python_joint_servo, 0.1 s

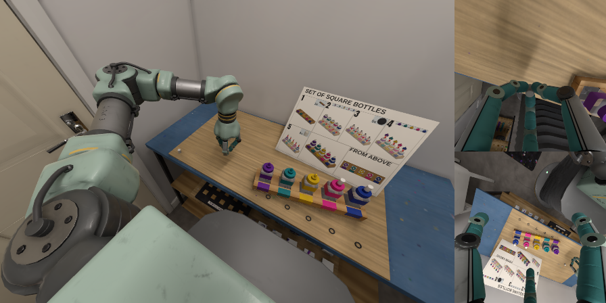R joints -6 138 50 116 -69 115 105, 269 -232 439, 0 0 -100, 0 100 0, 142, tips 0 -82 147, 71 41 147, -71 41 147. L joints 99 54 -102 114 -118 101 -10, 447 269 116, 0 0 -100, 78 -62 0, 8, tips 0 11 145, 11 -6 145, -12 -7 146. Torso joints 345. Base. Head 32 47. Camera 91 44 559, 57 36 -73, 54 -84 0
right.servo_j([-0.103, 2.404, 0.864, 2.030, -1.207, 2.009, 1.841])
right.gripper.move(0.142)
right.move_thumb(0.000, -0.082, 0.147)
right.move_index(0.071, 0.041, 0.147)
right.move_middle(-0.071, 0.041, 0.147)
left.servo_j([1.734, 0.935, -1.775, 1.993, -2.059, 1.760, -0.170])
left.gripper.move(0.008)
left.move_thumb(0.000, 0.011, 0.145)
left.move_index(0.011, -0.006, 0.145)
left.move_middle(-0.012, -0.007, 0.146)
torso.move(0.345)
base.move(0.000, 0.000, 0.000)
head.move(0.565, 0.820)

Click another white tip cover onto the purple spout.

left.servo_j([1.791, 0.764, -1.705, 1.981, -2.002, 1.844, -0.050])
left.gripper.move(0.000)
left.move_thumb(0.000, -0.002, 0.138)
left.move_index(-0.006, 0.003, 0.134)
left.move_middle(0.008, 0.004, 0.132)
base.move(0.000, 0.000, 0.001)
